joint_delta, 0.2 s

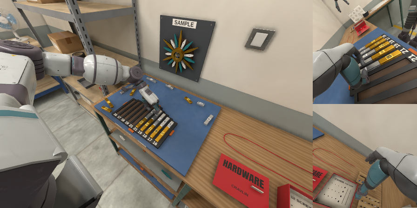R joints 14 90 19 130 -106 72 -138, 557 -414 319, 0 0 -100, 100 0 0, 119, tips 21 -14 152, 30 130 154, 6 130 155. L joints 107 78 -111 101 134 -54 -89, 553 395 46, 1 -12 -99, -5 99 -12, 7, tips 24 -38 133, 27 -76 136, 9 -55 79. Torso joints 498. Base. Head 39 44. Camera 168 51 619, 56 45 -70, 63 -78 0

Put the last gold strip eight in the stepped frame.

R501498501501499502500500 L513541509531481519560502t500500500i499497500m500500508 B500500500
